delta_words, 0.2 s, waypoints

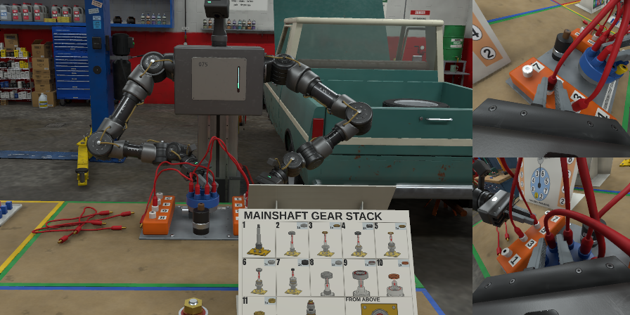R -77 564 1673, 65 43 -62, -69 0 -73, 22. L 64 599 1625, -72 52 -45, -53 -1 85, 15. Base. Camera 697, 1 26 96, 100 -2 0

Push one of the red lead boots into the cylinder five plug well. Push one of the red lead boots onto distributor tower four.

R away 1 tipaway 1 tipleft 1 L down 1 tipaway 1 tipright 1 open 7 B500500500
